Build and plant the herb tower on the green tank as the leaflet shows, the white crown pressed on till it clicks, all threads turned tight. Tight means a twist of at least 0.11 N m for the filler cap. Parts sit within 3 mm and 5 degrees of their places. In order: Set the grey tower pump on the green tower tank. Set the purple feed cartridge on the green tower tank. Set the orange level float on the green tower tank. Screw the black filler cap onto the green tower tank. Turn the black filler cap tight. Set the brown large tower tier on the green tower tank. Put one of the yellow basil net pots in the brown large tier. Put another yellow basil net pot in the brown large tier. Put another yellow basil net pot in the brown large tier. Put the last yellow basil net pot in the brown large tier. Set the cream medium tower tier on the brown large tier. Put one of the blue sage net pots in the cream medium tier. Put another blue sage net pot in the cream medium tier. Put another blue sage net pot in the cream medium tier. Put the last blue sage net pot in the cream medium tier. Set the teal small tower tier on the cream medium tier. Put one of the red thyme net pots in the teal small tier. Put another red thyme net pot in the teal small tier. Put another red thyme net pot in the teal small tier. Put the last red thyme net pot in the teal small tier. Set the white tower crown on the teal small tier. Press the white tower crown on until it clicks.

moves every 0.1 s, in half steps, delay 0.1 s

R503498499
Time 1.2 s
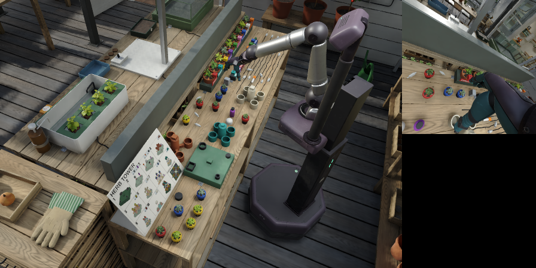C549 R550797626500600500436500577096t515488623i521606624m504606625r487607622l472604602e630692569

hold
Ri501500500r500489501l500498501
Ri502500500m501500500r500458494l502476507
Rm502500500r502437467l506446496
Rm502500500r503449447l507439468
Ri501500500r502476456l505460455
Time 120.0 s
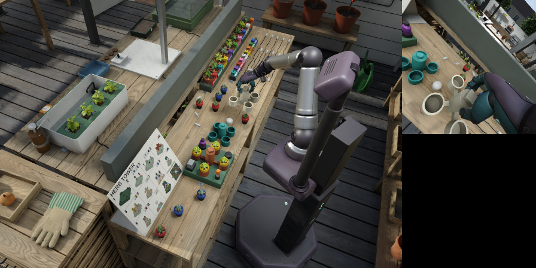C549 R566808601500600500402500522040t515517624i524572625m506571625r490542557l478542551e618700533

R434466366498496499500
R436470367498496499500
R434472366500496500500
R434472366500496500500
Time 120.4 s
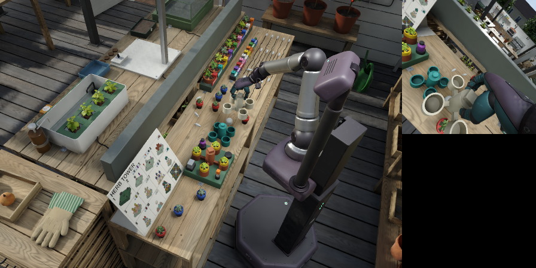C549 R555803580500600500402500520040t515517624i524572625m506571625r490543556l478542551e617694519

R434472366500496500500
R434474366500496500500
R434474366499496502500
R434474366499494502500
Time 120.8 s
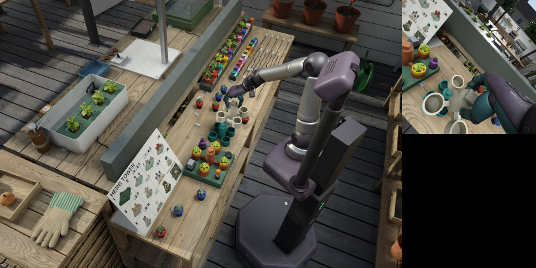C549 R544799559501600500402500518040t515517624i524572625m506571625r490543556l478542551e616690506

R434474366
R434474366
R435472368500496500500
R436472367
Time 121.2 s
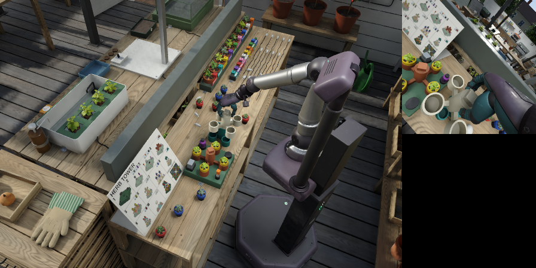C549 R533796538500600500401500515040t515517624i524572625m506571625r490543556l478542551e618689497

R435472368499496502500
R434474368499496502500
R436476373499496502500
R442482383
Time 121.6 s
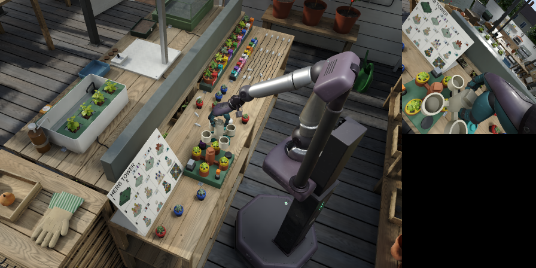C549 R523792518500600500401500513040t515517624i524572625m506571625r490543556l478542551e618688493

R458502414497498501500
R476520447
R491524476
hold
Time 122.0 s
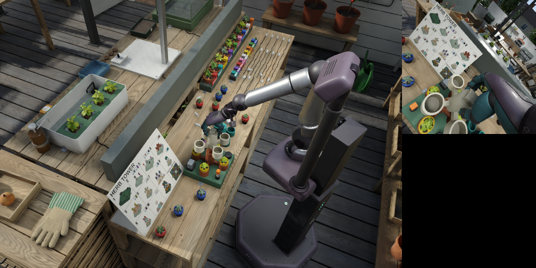C549 R516793504500600500401500512040t515517624i524572625m506571625r490543556l478542551e614689495

R501506498
hold
hold
hold
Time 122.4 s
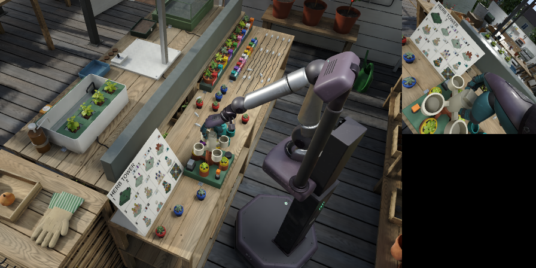C549 R516794504500600499401500512040t515517624i524572625m506571625r490543556l478542551e613689495

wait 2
R504498502502500501500
R505498503
hold
R505496503
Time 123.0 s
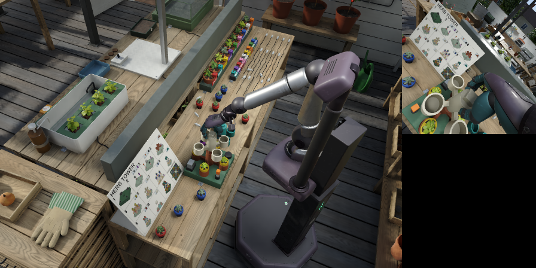C549 R516794504500600500401500512040t515517624i524572625m506571625r490543556l478542551e614689495

hold
hold
hold
R500506500500502500500
R497514501501504498500
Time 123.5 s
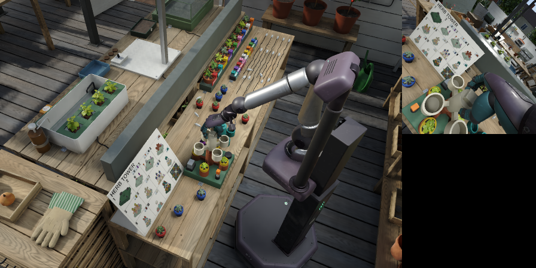C549 R516794504500600500401500512040t515517624i524572625m506571625r490543556l478542551e614689495

R497526501
R500530500
R503534499
R504532500
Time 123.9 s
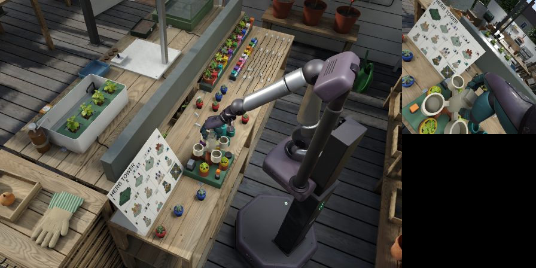C549 R516798504501600500401501513040t515517624i524572625m506571625r490543556l478542551e610689497

R503522499
hold
R503502499
hold
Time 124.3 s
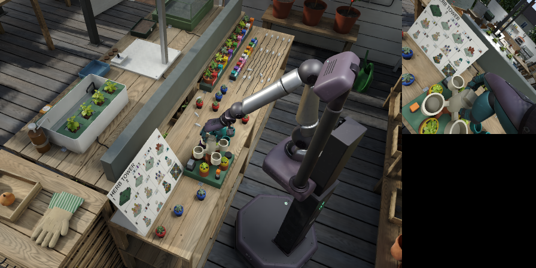C549 R516802504501600501401501513040t515516624i524572625m506571625r490543556l478542551e608690497

hold
Rt501523495i499489497m500489496
R501498503t500508499i500496499m500496499
Rt500499500i500501500m500501500
Rt500497500i500503500m500503500
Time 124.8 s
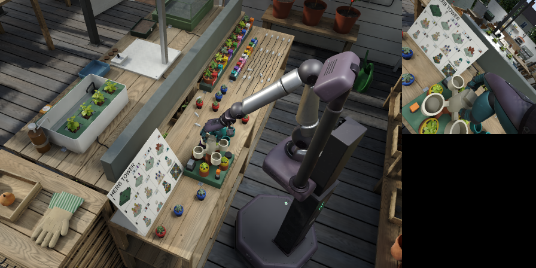C549 R515802504501600501401501513042t514515624i524572625m506572625r490543556l478542551e607690497

Rt500496500i499505500m500505500
R503494499t501487500i499517500m500518500r500500503l501498502
R502480496t501489500i500514500m500515500r500499504l501497503
R501466487499498502500t500495500m500510500r500498507l500498505
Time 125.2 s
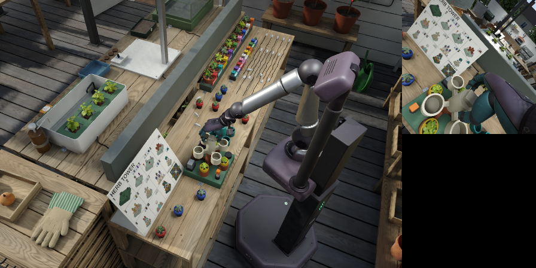C549 R515801504501600501401501513067t515504625i523586626m506587626r490542558l479540553e608690497

R494460460499490502500r500499504l500499504
R486468425500482500500t500502500r499500504
R479486393500474500500r500500502l501500502
R475508378500470500500r500500502
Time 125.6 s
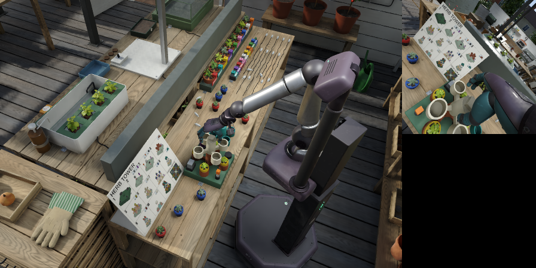C549 R513796495500600500400500506069t515505624i524588625m506589626r490541564l478539557e610689495

R476538376500470500500r500500502l501500502
R478566386500472500500
R480590396499474502500r500499501l500500501
R482606406499476502500r500499501
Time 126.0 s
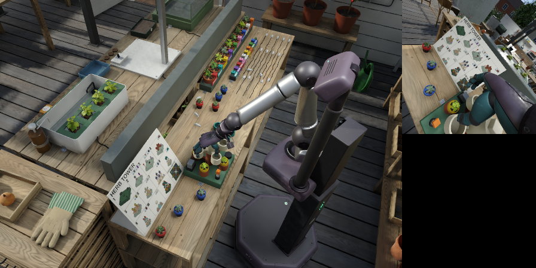C549 R509804477500600501400501490069t515505624i524588625m506589626r490541566l479539559e599691493

R485614414497480501500
R488618422500482500500
R488614431500482500500
R491606439500484500500
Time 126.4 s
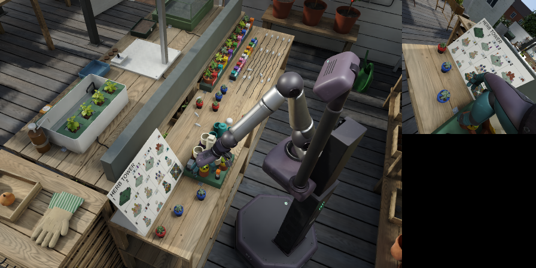C549 R506823464501600500402501480069t515505624i524588625m506589626r490540566l479539559e582698482

R491586452499488502500
R495566464499490502500
R497540479
hold
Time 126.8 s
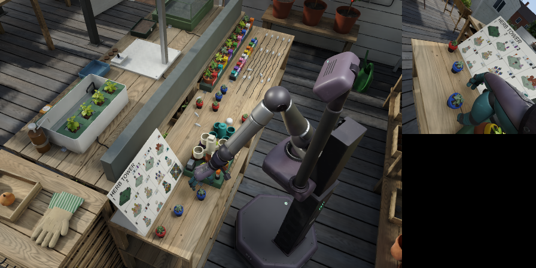C549 R505835457500600500404500474069t515505624i524588625m506589626r490540566l479539559e572705473

hold
R503500499
hold
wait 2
R502514501t500505500i500494500m500495500
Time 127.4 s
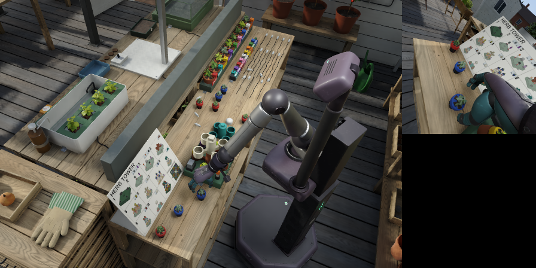C549 R505836457500600500404500473069t515505624i524588625m506589626r490540566l479539559e572706473

R502530501
R502548501i500494500m500495500
R501556498t500504500i500495500m500495500
R502556501t500504500i500495500m500495500
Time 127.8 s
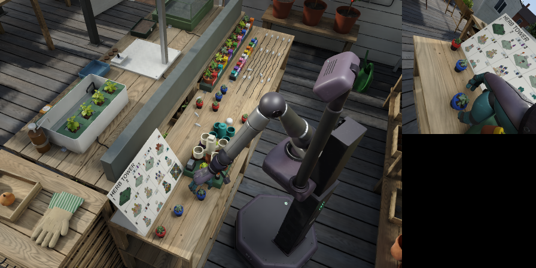C549 R505842457500600500404500473057t515510624i524581625m506583626r490540566l479539559e568710470

R502548501t500504500i500495500m500495500
R502532501t500504500i500495500m500495500
R502518501t500504500i500495500m500494500
Rt500504500i500495500m500494500
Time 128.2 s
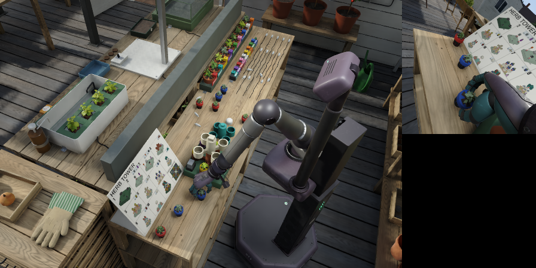C549 R505848457500600500404500473046t515515624i524575625m506576626r490540566l479539559e564715467

Rt500504500i500495500m500494500
Rt500499500i499500500m500494500
Rt500504500i500499500m500498499
Rt500509499i500497500m500498499r500500498l500501498
Rt501515498i500495499m500497498r500500497l501500497
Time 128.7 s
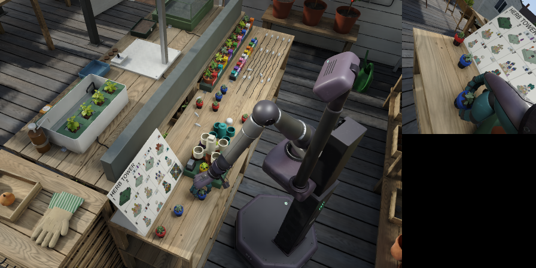C549 R505848457500600500404500473042t515516625i524573625m506573626r490540566l479539559e563715466

Rt501513498m500496498l501500497
R502496501t501513498i499493499m500493498r500500497l501501497
R502480501r500500497l501500498
R503458504500498500500l500500498
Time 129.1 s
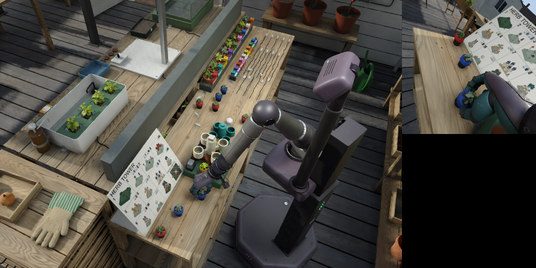C549 R505848457500600500404500473040t515517624i524572626m506573625r490540562l479540555e564715467

R508426512500492500500r500500497l500500498
R514404522500486500500
R518398528500482500500
R520404529500482500500r500501498l500501498
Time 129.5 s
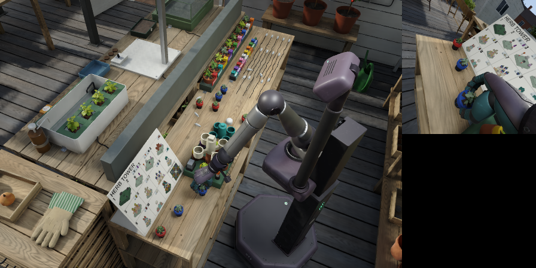C549 R506836459500600500405500468040t515517624i524572626m506573625r490540559l479540553e571705478

R516412527500482500500
R516420527500482500500
R514424526500484500500r499501499l500501499
R514426526499484502500
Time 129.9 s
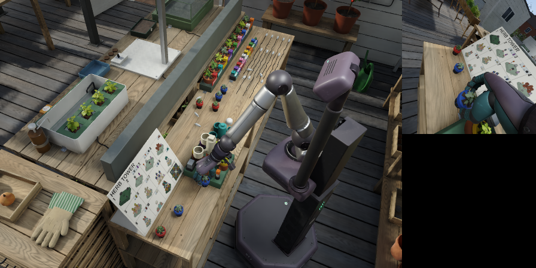C549 R509823463501600500409501459040t515517624i524572626m506573625r490541557l478541551e580700499

R514426526499484502500
R517422530499482502500r500501499e558512631
R519414535500478500500e568518629
R524408542500474500500e577524624
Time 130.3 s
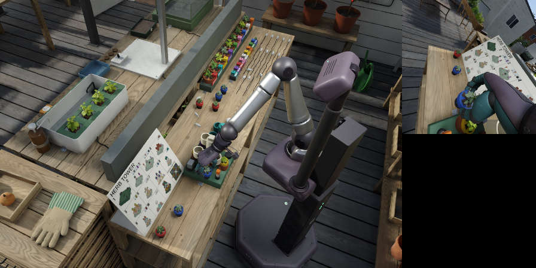C549 R511811468500600500413500451040t515517624i524572626m506573625r490542556l478541551e589701519

R534404555498464499500e584542638
R543406573498452499500
R552424588497442501500
R556450599497438501500
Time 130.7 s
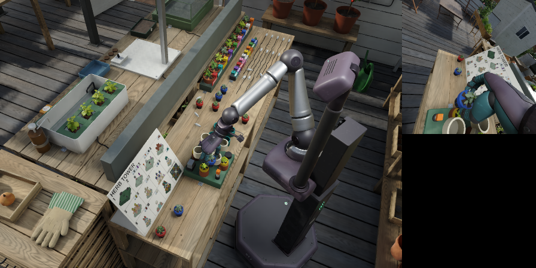C549 R516798478501600501426501433040t515517624i524572626m506573625r490542556l478541551e602709542

R546486581497450501500
R531518552500468500500
R516526523500484500500
R506520505
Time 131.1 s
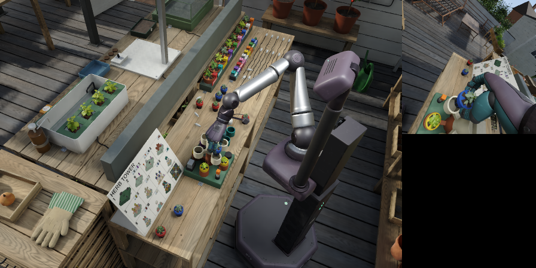C549 R522798488500600500443500418040t515517624i524572626m506573625r490542556l478541551e608721556

R504510500
hold
hold
hold
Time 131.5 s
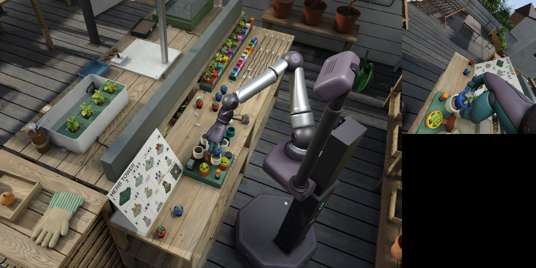C549 R522799488500600500443500418040t515517624i524572626m506573625r490542556l478541551e608722557

hold
hold
hold
R501498498
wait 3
R503510499499500497500
R501520498495500496500
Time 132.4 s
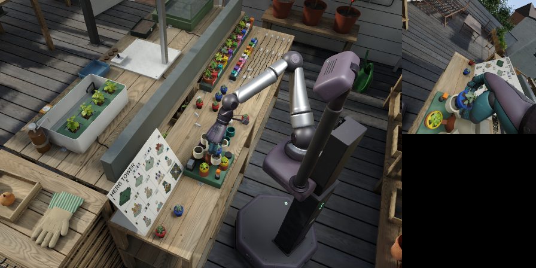C549 R522799488500600500443500418040t515517624i524572626m506573625r490542556l478541551e607722557

R501538498
R501548498
R503552499
R503546499
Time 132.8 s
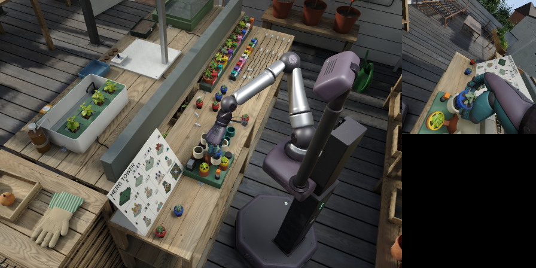C549 R522805488502600498443500418040t515517624i524572626m506573625r490542556l478541551e604725558

R503532499
hold
hold
hold
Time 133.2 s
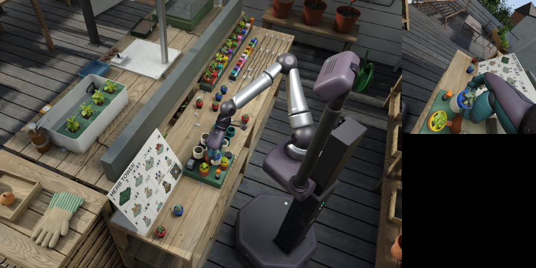C549 R522810488502600498443500418040t515517624i524572626m506573625r490542556l478541551e602726559

hold
R504498500t502510499i499494499m500495499r500501499
Rt501503500i500498500m500498500r500501500
Rt500499500i500501500m500501500r500499500
R503494499t499497500i500503500m500503500r500499500
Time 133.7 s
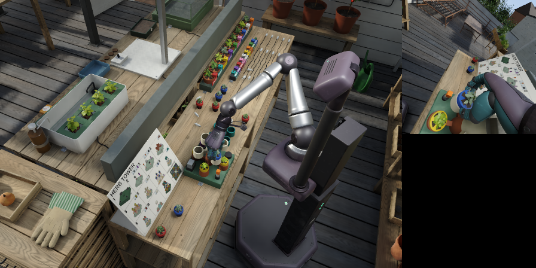C549 R522810488502600498443500418042t516516625i524573626m506573626r490543556l478541551e603726559

R503478499t500495500i500505500m500505500
R501458498t500486499i500516499m500516499r500499504l500500503
R491432487500504500500t500490500i500514500m500513500l500499503
R479414470500508500500t500495500i500509500r500499507l501498506
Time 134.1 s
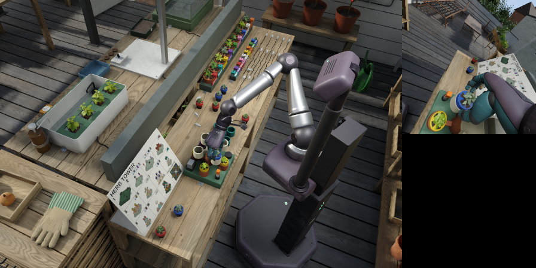C549 R522806488502600498443500418061t515507624i524583626m506584625r490541558l478541552e604724558

R459412446500514500500l500499503
R441424424502520501500r500500504e453440430
R427464406502526501500r500500502l500500502e427444415
R421504399502528501500r500500502
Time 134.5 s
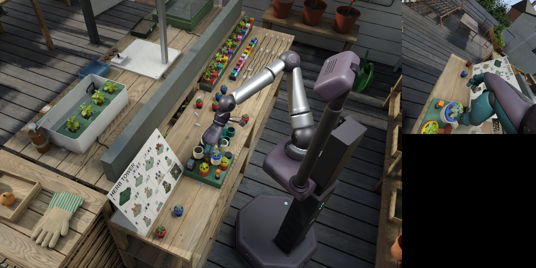C549 R515794480502600498437500422068t515505625i524589626m506588626r490540564l478540556e598716548

R421542399501528503500
R423566405501528503500l500500502
R428582409501526503500
R430592412501524503500
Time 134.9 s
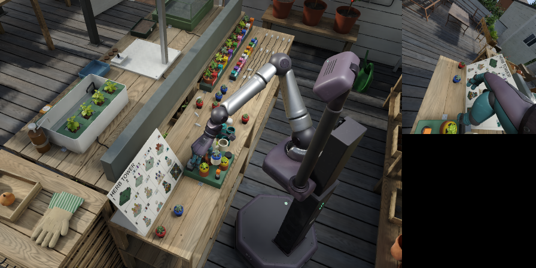C549 R502800464502600499426501433068t515505625i524589626m506588626r490540566l478540559e582711532

R431598415501524503500l501499501
R433602416501524503500
R435602417503524504500
R437602418503522504500
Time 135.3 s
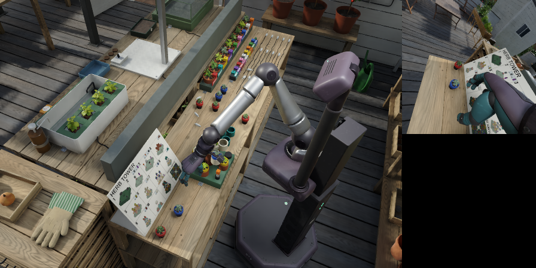C549 R491815451502600499418501443068t515505625i524589626m506588626r490540566l479539560e566712511

R439596423503522504500
R444588430503520504500
R454572443503516504500
R467554456501512503500
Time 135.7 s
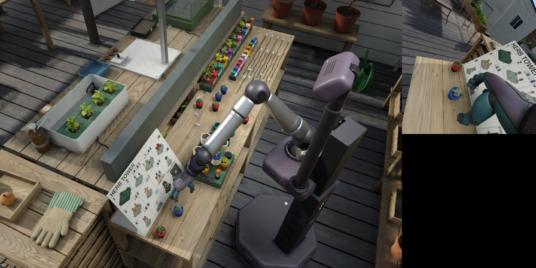C549 R481830439501600500412501453068t515505625i524589626m506588626r490540566l479539560e556718489

R481534474501508503500
hold
hold
R500502500
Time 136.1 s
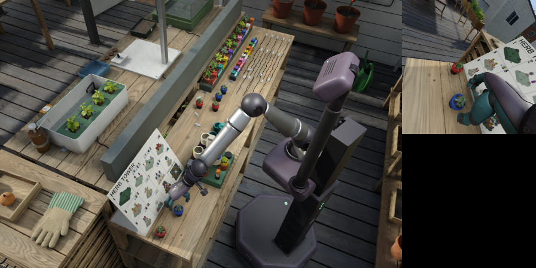C549 R477835434500600500410500457068t515505625i524589626m506588626r490540566l479539560e554721482

hold
hold
R502514501t500504500i500497500m500495500
R502528501
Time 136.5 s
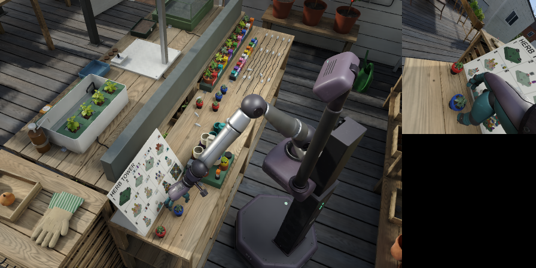C549 R477836434500600500410500457068t515505625i524588626m506588626r490540566l479539560e554721481

R501546503t500504500i500497500m500495500
R501556503t500504500i500496500m500495500
R502556501t500504500m500495500
R502550501t500504500i500496500m500495500
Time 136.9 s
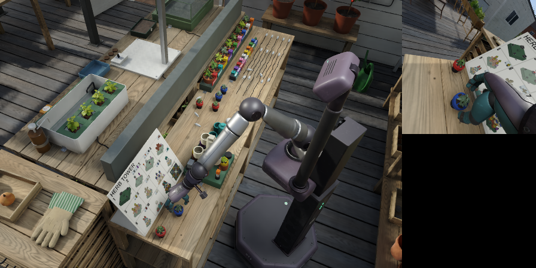C549 R477843435500600500410500457057t515510625i524584626m506582626r490540566l479539560e551725478

R502532501t500504500i500496500m500494500
Rt499504500i500496500m500494500
Rt499504500i500495500m500494500
Rt500504500i500494500m500494500
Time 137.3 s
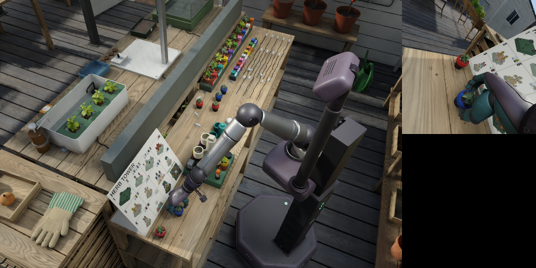C549 R477848435500600500410500457047t515515625i524579626m506574626r490540566l479539560e550728475

R503500499t500504500i500494500m500494500
Rt500499500i500494500m500500499
Ri500493499
Rt500502499i500498499m500497499
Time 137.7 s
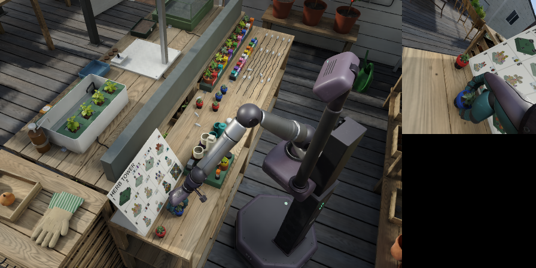C549 R477848435500600500410500457043t515515625i524573626m506572626r490540566l479539560e550728475

Rt501509499i499498499m500495499r500500499l500501499
R502496501t501514498i499497499m500493499r500500497l500500497
R504480502t501515498i499495499l501500497
R504462506500502500500i499494499m500493498r500500497l501500497
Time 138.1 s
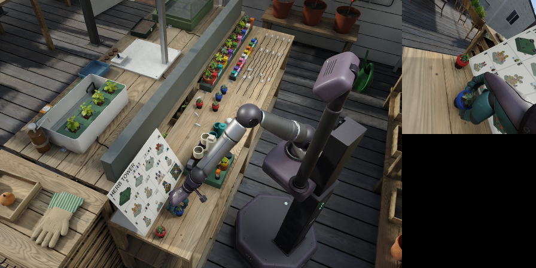C549 R477848435500600500410500457041t515516624i524572625m506571625r490540564l479539558e550728475

R511438525500510500500t501513498r500500497l501501497
R519422549500520500500
R529412571500528500500r500500497l500500498
R535406585500534500500r500500497l500500498
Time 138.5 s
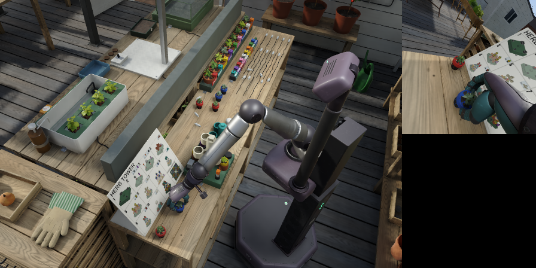C549 R478839439500600500407500463040t515516624i524572625m506571625r490540561l479540555e557719477

R538404593500536500500
R539402596500538500500t500512498r500501498l500501498
R539402597500538500500
R539402597500540500500
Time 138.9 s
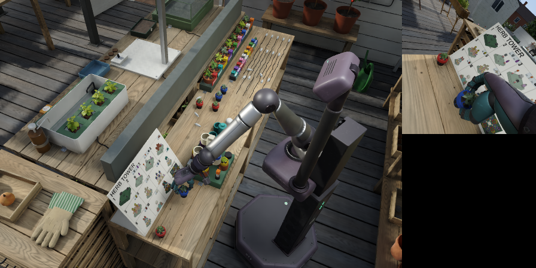C549 R484825453500600500402500481040t515516624i524572625m506571625r491541558l479540553e570706479

R540404600500540500500i500494499r499501499l500501499e585442531
R540406600501540498500e584448533
R540408603501540498500
R541412605501540498500r500501499
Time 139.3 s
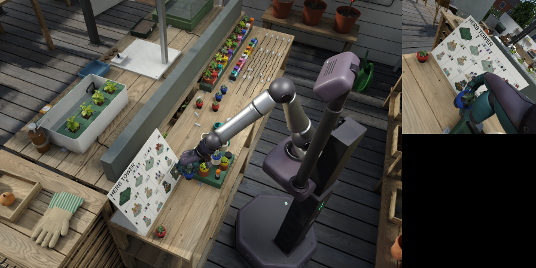C549 R490810469500600500400500503040t515516624i524572625m506571625r490541557l478541552e583697484

R542418608500542500500
R544430613500544500500
R543450611500544500500
R542474603500542500500
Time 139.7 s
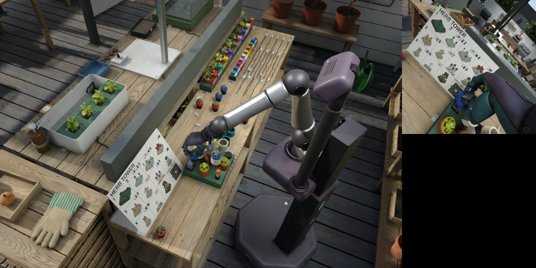C549 R496797486500600499403500525040t515516624i524572625m506571625r490542556l478541551e596692487

R531502576501530498500
R521522545501518498500
R510524520
R506516507502504501500
